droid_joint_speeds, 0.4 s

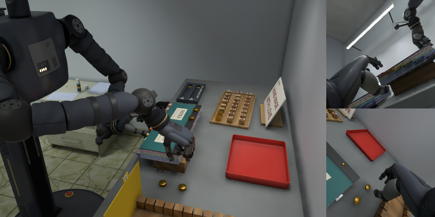R joints 78 34 -86 85 56 -56 42, 655 -120 903, 0 0 -100, 96 28 0, 20, tips 15 23 124, 15 71 126, 7 43 74, -10 40 66, -22 39 59. L joints 25 34 -91 98 -91 -93 116, 459 113 851, 98 2 -18, -18 -1 -98, 60, tips 15 -9 124, 24 -84 125, 6 -85 125, -10 -41 65, -21 -39 59. Torso joints 684. Base. Camera 846 -816 1433, -29 84 -45, 95 32 -2

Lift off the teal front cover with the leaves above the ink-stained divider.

[0.00, 0.00, 0.00, 0.01, 0.00, 0.00, 0.00, 0.79, 0.000, 0.000, 0.000, 0.000, 0.000, 0.000, 0.000, 0.000, 0.000, 0.000, 0.000, 0.000, 0.000, 0.000, 0.000, -0.03, 0.01, -0.01, 0.04, -0.03, -0.03, -0.03, 0.35, 0.000, 0.004, 0.000, 0.000, 0.000, 0.000, 0.000, 0.000, 0.000, 0.000, 0.003, 0.002, 0.000, 0.000, 0.000, 0.000, 0.000, 0.000, 0.000]
